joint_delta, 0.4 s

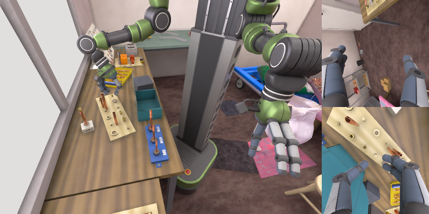R joints 21 -5 88 27 -112 45, 375 -288 148, 2 -2 -100, 45 -89 3, 31, tips 0 -25 145, 12 24 146, -12 24 147. L joints 29 -23 122 0 -94 1, 379 388 273, 62 35 -70, -61 -35 -71, 126, tips 0 75 145, 12 -74 147, -12 -74 147. Torso joints 843. Base. Camera 697 317 601, -58 -49 -65, -65 76 1

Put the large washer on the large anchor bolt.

R657524373449545378501t500500500i500500500m500500500 L499501500500500501500 B500500500
